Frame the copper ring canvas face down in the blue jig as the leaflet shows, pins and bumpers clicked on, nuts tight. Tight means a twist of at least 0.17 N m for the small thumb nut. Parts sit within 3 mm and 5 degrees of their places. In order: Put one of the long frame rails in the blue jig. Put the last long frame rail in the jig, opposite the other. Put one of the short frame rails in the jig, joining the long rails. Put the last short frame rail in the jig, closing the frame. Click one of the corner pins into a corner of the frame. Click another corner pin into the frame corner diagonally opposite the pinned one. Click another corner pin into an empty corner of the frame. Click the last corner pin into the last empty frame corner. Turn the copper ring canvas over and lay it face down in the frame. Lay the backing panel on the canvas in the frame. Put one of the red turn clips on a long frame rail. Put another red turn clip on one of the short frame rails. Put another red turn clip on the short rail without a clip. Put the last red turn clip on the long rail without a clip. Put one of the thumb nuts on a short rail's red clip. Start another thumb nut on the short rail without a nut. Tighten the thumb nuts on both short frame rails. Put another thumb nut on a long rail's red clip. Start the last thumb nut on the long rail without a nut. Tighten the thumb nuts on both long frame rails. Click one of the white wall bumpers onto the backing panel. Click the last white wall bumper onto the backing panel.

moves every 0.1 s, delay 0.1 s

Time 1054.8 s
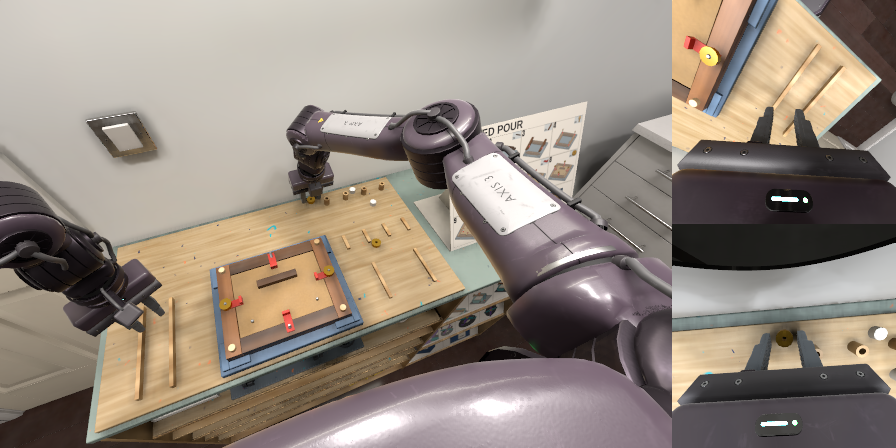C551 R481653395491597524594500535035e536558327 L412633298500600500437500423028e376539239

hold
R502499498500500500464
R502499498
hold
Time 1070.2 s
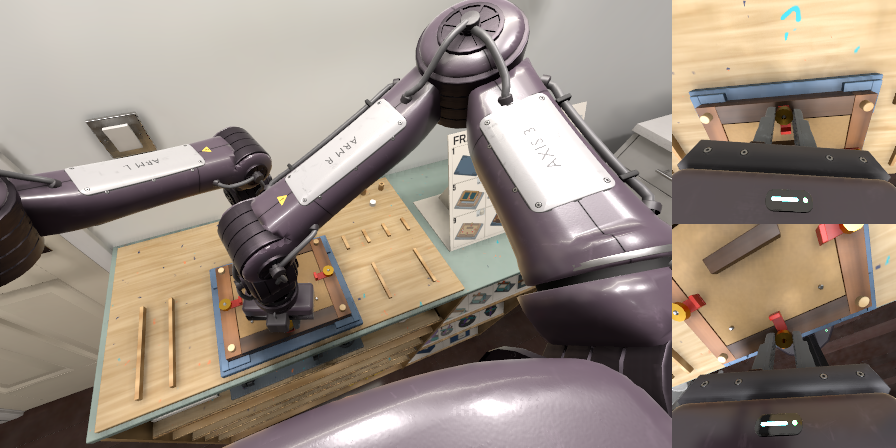C551 R476641298500600500600500502023e533532324 L460644340500600500598500518023e418549285

hold
hold
R500503499 L500500499
R500507499500504499500 L500500499500504500500
R500505499500523499500 L500501499500523500500
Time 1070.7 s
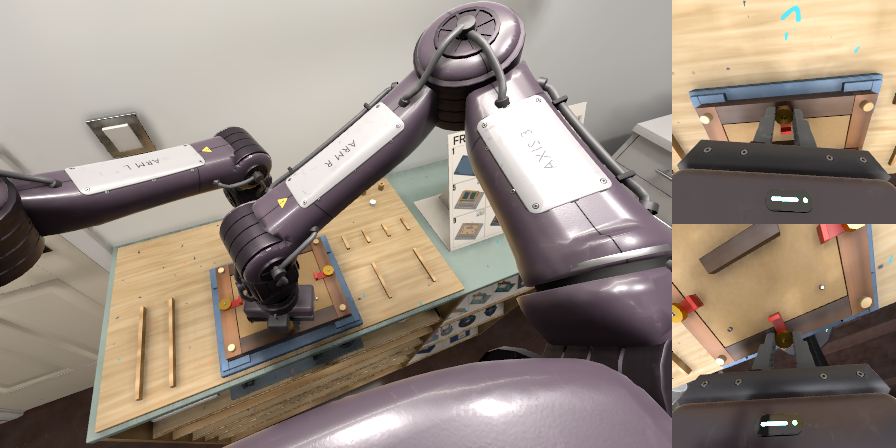C551 R476643299500600500600500502023e533533325 L460644341500600500598500518023e419549285

R500502499500543500500 L500501499500543500500
R501501499500552500500 L500501499500552500500e506487501
R501501499500553500500 L500501499500554500500
R501501499500554500500 L500501499500554500500
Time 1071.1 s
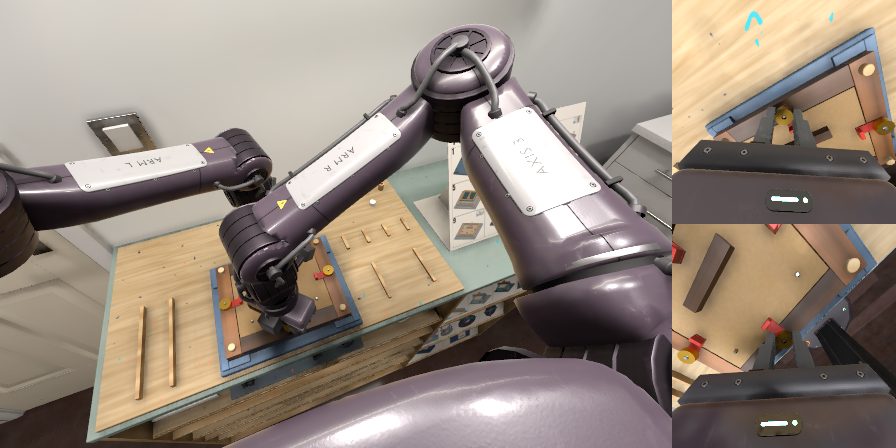C551 R476644299501600500587499450022e533538326 L460644341500600500594500465023e420545286

R501501499501554500500e504513503 L500501499500554500500e510485501
R500501499501554500500 L500501499500554500500
R500501499500554500500 L500501499500554500500
R500501499500554500500e503510502 L500501499500554500500e508494501
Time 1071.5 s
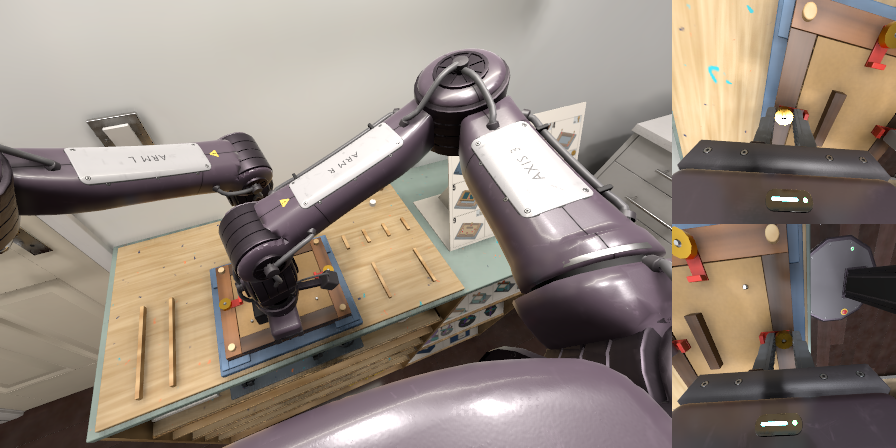C551 R476644299501600500524500403022e535544328 L460644341500600500538500407023e423538286

R500501499501554500500e500500500 L500501498500554500500e503500501
R500501499501554500500 L500501498501554500500e501502501
R500501499500554500500e500501500 L500501498500554500500e502502501
R500501499501555500500e499499500 L500501498500554500500e503501501
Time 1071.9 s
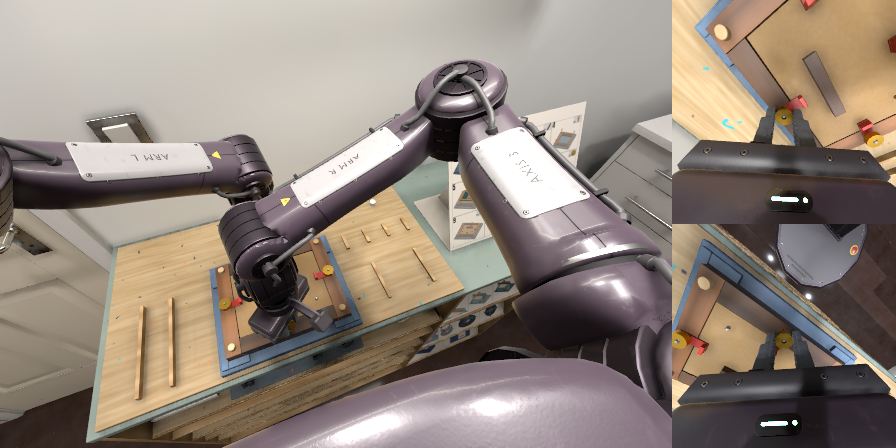C551 R476644299501600500446500416022e536547328 L460644341500600500458500409023e424536286

R500501499501554500500 L500501498500554500500e502502501
R500501499500554500500e499500500 L500501498500554500500e502503501
R500501499500554500500e499498500 L500501498500554500500e501504501
R500501499501554500500e500503500 L500501498500554500500e501503501
